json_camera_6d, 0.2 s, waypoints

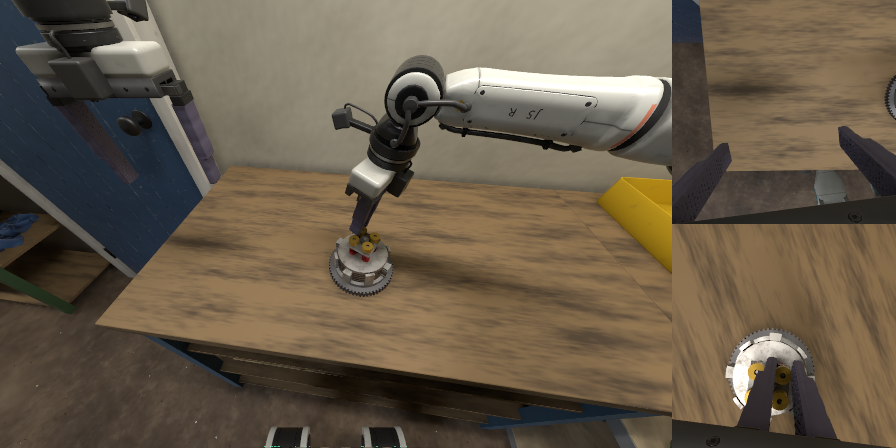R 50 0 465, -17 60 79, 59 -58 56, 18. L -270 -81 364, 0 70 72, 100 0 0, 128. Base. Head 0 46. Camera 456, 0 -70 -72
{"right": {"position": [0.050, 0.000, 0.465], "rotation": [-0.790, -0.558, 0.254, 0.589, -0.578, 0.565], "gripper": 0.018}, "left": {"position": [-0.270, -0.081, 0.364], "rotation": [-0.001, -0.717, 0.697, 1.000, -0.001, 0.001], "gripper": 0.128}, "base": [0.000, 0.000, 0.000], "head": [-0.001, 0.799]}

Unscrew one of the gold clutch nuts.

{"right": {"position": [0.050, -0.002, 0.465], "rotation": [-0.766, -0.577, 0.283, 0.624, -0.562, 0.543], "gripper": 0.033}, "left": {"position": [-0.269, -0.082, 0.364], "rotation": [-0.001, -0.717, 0.697, 1.000, -0.001, 0.001], "gripper": 0.128}, "base": [0.000, 0.000, 0.000], "head": [-0.001, 0.796]}
